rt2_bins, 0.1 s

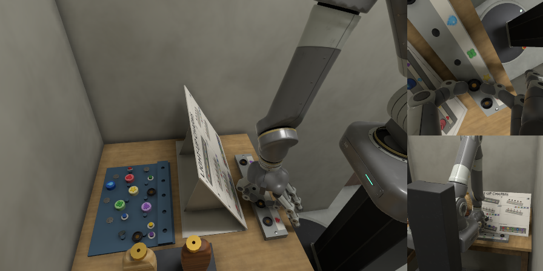R 376 42 848, -8 3 -100, -93 37 8, 22, tips 0 -26 158, 30 110 168, 0 20 160, -30 108 168. Base. Camera 561 451 1451, 2 -77 -64, -100 -5 4

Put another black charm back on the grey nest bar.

0 128 128 128 128 128 128 200 128 126 128 128 134 124 128 130 128 128 134 124 128 128 128
